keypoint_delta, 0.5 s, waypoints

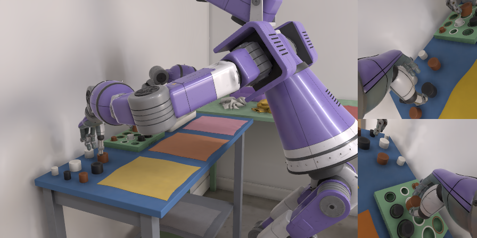R -187 397 1329, 0 100 -1, -99 0 -15, 26, tips 15 25 125, 24 66 126, 6 67 125, -10 43 56. L -287 398 1056, 0 100 0, 62 0 -79, 55, tips 15 -12 124, 24 -82 125, 6 -82 125, -10 -40 66. Base. Camera 484, -1 27 96, 100 2 0

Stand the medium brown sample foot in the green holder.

R454505564486501500514501504t502516496i498490497m500494498r500499500 L500500500503499497497499503t500500500i500499500m500500500r500500500 B499500500
